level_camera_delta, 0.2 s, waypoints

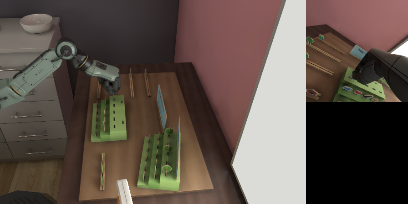R -148 693 923, 13 99 3, 99 -13 1, 0, tips 20 49 148, 22 65 150, 8 54 76, -13 51 67. Base. Camera 797, 2 63 78, 100 -3 0

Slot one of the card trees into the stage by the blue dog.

R499501501499496501500t503511496i502489496m500499500r500500500 B500500500
